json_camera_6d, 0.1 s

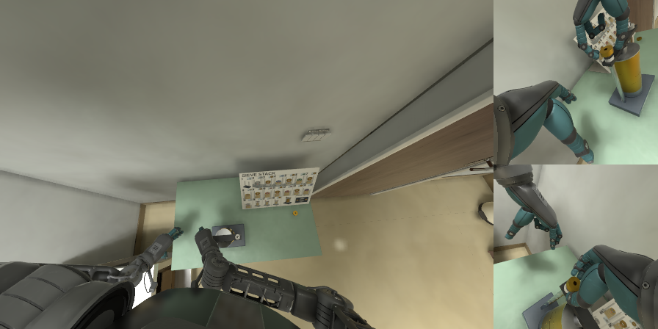R -172 327 709, -3 36 93, -56 -78 29, 34, tips 15 22 124, 23 71 125, 6 72 125, -10 41 62. L -333 359 744, 0 36 93, -40 85 -33, 96, tips 15 12 123, 24 -104 125, 6 -106 126, -10 -40 66. Base. Head 14 69. Camera 1847, 0 -36 -93
{"right": {"position": [-0.172, 0.327, 0.709], "rotation": [-0.828, 0.514, -0.225, -0.561, -0.777, 0.286], "gripper": 0.034, "thumb": [0.015, 0.022, 0.124], "index": [0.023, 0.071, 0.125], "middle": [0.006, 0.072, 0.125], "ring": [-0.010, 0.041, 0.062]}, "left": {"position": [-0.333, 0.359, 0.744], "rotation": [0.914, 0.378, -0.145, -0.405, 0.853, -0.329], "gripper": 0.096, "thumb": [0.015, 0.012, 0.123], "index": [0.024, -0.104, 0.125], "middle": [0.006, -0.106, 0.126], "ring": [-0.010, -0.040, 0.066]}, "base": [0.000, 0.000, 0.000], "head": [0.248, 1.200]}

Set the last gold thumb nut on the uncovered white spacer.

{"right": {"position": [-0.172, 0.321, 0.695], "rotation": [-0.828, 0.514, -0.225, -0.561, -0.777, 0.286], "gripper": 0.035, "thumb": [0.015, 0.022, 0.124], "index": [0.023, 0.071, 0.125], "middle": [0.006, 0.072, 0.125], "ring": [-0.010, 0.041, 0.066]}, "left": {"position": [-0.333, 0.359, 0.745], "rotation": [0.914, 0.378, -0.145, -0.405, 0.853, -0.329], "gripper": 0.096, "thumb": [0.015, 0.012, 0.123], "index": [0.024, -0.106, 0.124], "middle": [0.006, -0.107, 0.125], "ring": [-0.010, -0.040, 0.066]}, "base": [0.000, 0.000, 0.000], "head": [0.248, 1.200]}
